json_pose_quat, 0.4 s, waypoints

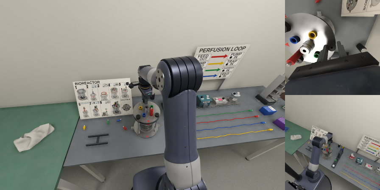R 545 68 210, 0 0 -100, 95 30 0, 32. Base. Head -7 44. Camera 23 144 763, 72 -8 -69, -11 -99 0
{"arm": {"position": [0.545, 0.068, 0.210], "rotation": [0.001, -0.590, -0.807, 0.002], "gripper": 0.032}, "base": [0.000, 0.000, 0.000], "head": [-0.115, 0.760]}

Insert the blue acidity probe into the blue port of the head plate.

{"arm": {"position": [0.545, 0.068, 0.211], "rotation": [0.003, -0.590, -0.807, 0.001], "gripper": 0.021}}
